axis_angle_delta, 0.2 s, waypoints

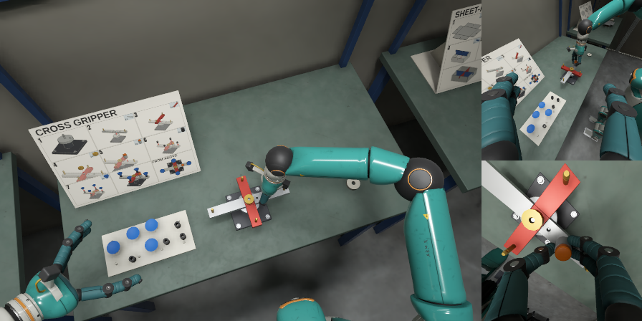R 505 -59 105, 2 4 -100, 72 -69 -2, 16, tips 0 -17 145, 12 16 147, -12 17 146. L 388 339 403, 45 -75 -48, -86 -51 -2, 126, tips 0 75 145, 12 -74 147, -12 -74 147. Base. Camera 198 133 1108, 39 -13 -91, -30 -95 1

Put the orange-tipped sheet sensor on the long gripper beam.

right position: 0.1 0.0 -0.1; rotation: 0.00 0.00 -1.00 27.0; gripper: 0.1; thumb: 0.0 1.6 -0.7; index: 0.0 -1.2 -0.5; middle: 0.0 -1.0 -0.3
base: 0.0 0.0 0.0
